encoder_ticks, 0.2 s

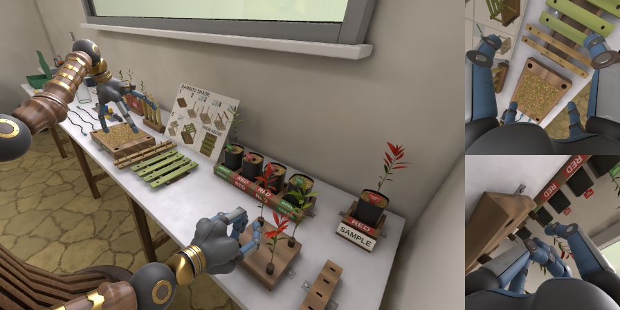R joints -32 -45 38 106 -11 11 37, 488 -487 96, 98 0 -21, 21 0 98, 0, tips 0 35 115, 20 0 179, 0 -7 139, -20 0 179. L joints -89 40 109 135 -27 -100 32, 519 204 188, 32 -3 -95, -31 -95 -8, 195, tips 0 110 179, 110 0 179, 0 -110 179, -110 0 179. Torso joints 515. Base. Camera 150 -721 561, 64 56 -53, 67 -74 2
1686,1531,2478,3252,1918,2172,2468,0,0,35,115,20,0,179,0,-7,139,-20,0,179,1033,2504,3285,3580,1741,912,2408,195,0,110,179,110,0,179,0,-110,179,-110,0,179,515,0,0,2048

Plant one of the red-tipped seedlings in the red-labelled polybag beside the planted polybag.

1683,1533,2480,3252,1918,2168,2468,0,0,34,120,19,0,179,0,-13,130,-20,0,179,1033,2504,3284,3579,1741,912,2409,195,0,110,179,110,0,179,0,-110,179,-110,0,179,515,0,0,2048
